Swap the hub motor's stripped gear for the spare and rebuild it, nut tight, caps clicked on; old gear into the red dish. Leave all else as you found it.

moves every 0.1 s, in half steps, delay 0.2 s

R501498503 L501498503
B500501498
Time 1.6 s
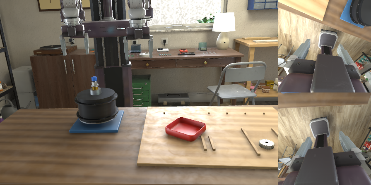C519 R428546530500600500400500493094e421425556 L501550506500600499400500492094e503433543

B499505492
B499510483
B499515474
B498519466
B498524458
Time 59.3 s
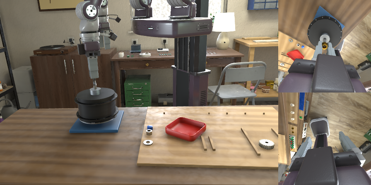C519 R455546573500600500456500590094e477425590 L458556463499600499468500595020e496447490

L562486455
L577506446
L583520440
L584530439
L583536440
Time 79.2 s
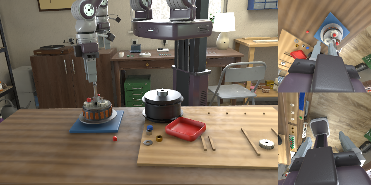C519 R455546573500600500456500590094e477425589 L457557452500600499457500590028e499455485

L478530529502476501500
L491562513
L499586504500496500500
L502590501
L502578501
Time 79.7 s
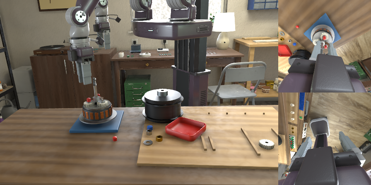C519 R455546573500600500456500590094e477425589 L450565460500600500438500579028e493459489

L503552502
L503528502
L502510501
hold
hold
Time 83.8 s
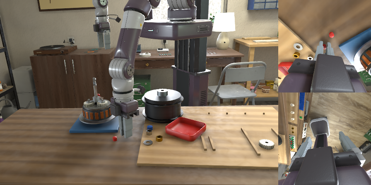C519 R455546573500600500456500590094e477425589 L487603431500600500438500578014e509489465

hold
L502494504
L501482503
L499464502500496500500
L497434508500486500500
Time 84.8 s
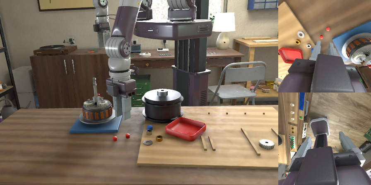C519 R456546573500600500456500590094e477425589 L484584435499600499424500565029e509473469

L457414565501466498500
L452420572501466498500
L449428576503466499500
L447436583503466499500
L445452586503466499500
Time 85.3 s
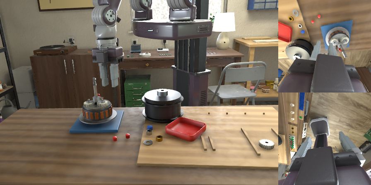C519 R455546573500600500456500590094e477425589 L473561451500600498408501538029e506452482

L443472585502468501500
L454504568502472501500
L471536548503478499500
L486572524503486499500
L496596509
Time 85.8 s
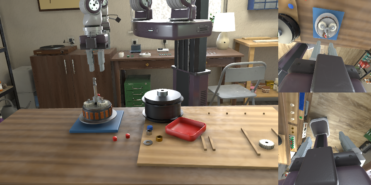C519 R455546573500600500456500590094e477425589 L460554470500600499401500511029e500445496

L501600503
L503586502499500502500
L503558502
L501530503
L502510501
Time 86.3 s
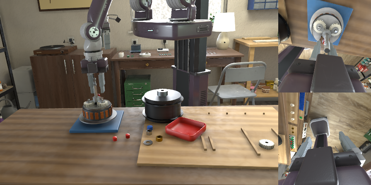C519 R455546573500600500456500590094e477425589 L458577472501600500400501506029e492461493

L502502501
hold
hold
L502498501500500500472
hold
hold
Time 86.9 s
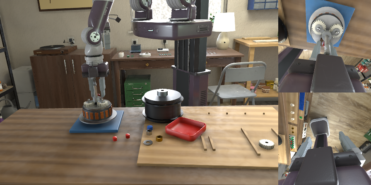C519 R455546573500600500456500590094e477425589 L458580472500600500400500507029e491465492

hold
L502496501
L502492501
L502482501
L502466501
L502446501
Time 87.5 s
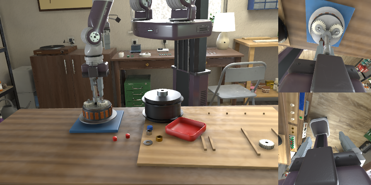C519 R455546573501600500456500590094e477425589 L458580472500600500400500507014e491464492

L502422501
L500410500
L502412501
L508428491
L523450472
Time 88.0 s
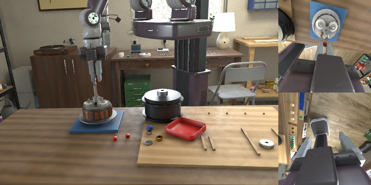C519 R455546573501600500456500590094e477425589 L458562472500600499400500507014e496452495

L539474449
L553492427
L563506417
L564516415
L563524417
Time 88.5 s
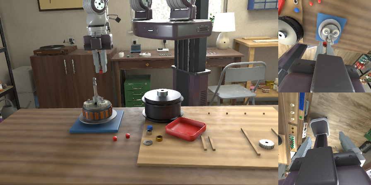C519 R455546573501600500456500590094e477425589 L467553460500600500400500507014e503445491

L563530417
L562536419497500501500
L562542421
L561544423
L558548424
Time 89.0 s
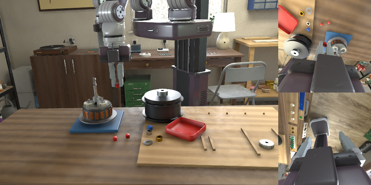C519 R455546573500600500456500590094e477425589 L484561437500600500400500507014e511451477

L556554427
L552560429
L549568434
L546576439
L539582449
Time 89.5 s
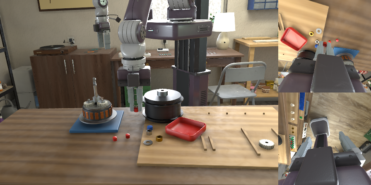C519 R456546573500600500456500590094e477425589 L499576417500600501400500507014e518467463

L529586464
L517576478
L508554491
L503530499
hold
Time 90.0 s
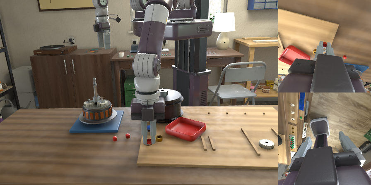C519 R456546573500600500456500590094e477425589 L507597406500600500400500507014e523491455

hold
hold
hold
L501506503
Re498500499 L501512503e501524506
L499512502
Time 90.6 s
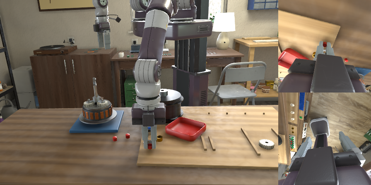C519 R456546573500600500456500590094e477425589 L507599406500600499400500507014e524495455

L501508503500500500515
L501504503
hold
hold
L501494503
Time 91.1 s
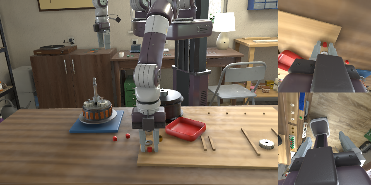C519 R455546573500600500456500590094e477425589 L507602406501600500400501507029e524499456

L501482503
L501466503
L495438511
L487414520
L476404532
